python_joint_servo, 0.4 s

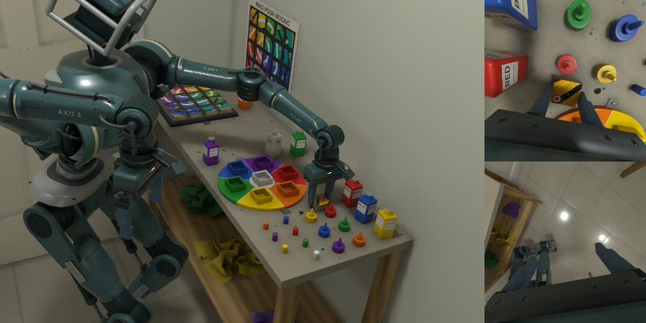R joints 1 130 6 102 131 -88 13, 361 -411 300, 0 0 -100, 0 -100 0, 110. L joints 89 14 -107 41 -78 78 -18, 628 171 27, 0 1 -100, -70 -71 -1, 47. Torso joints 330. Base. Camera 755 -1108 923, -24 81 -53, 94 32 7
right.servo_j([0.025, 2.275, 0.100, 1.785, 2.284, -1.531, 0.227])
right.gripper.move(0.110)
left.servo_j([1.554, 0.238, -1.871, 0.723, -1.357, 1.360, -0.314])
left.gripper.move(0.047)
torso.move(0.330)
base.move(0.000, 0.000, 0.000)

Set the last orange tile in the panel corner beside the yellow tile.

left.servo_j([1.589, 0.250, -1.862, 0.744, -1.351, 1.392, -0.307])
left.gripper.move(0.039)
